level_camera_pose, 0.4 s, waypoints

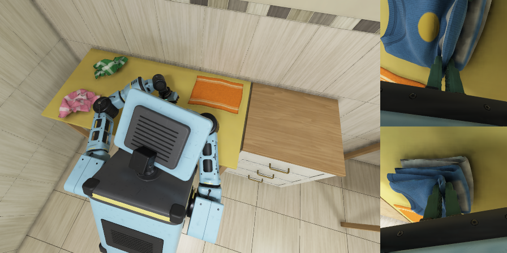R -126 898 442, 44 88 15, -87 39 30, 8. L -97 899 545, 34 91 -24, -89 39 22, 7. Base. Camera 1787, 0 90 43, 100 1 0
R469725361544588515413539530008 L476725386534591476411539522007 B500500500

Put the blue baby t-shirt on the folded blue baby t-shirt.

R466726361540590516411534530007 L473726387529593476409534523004 B500499500
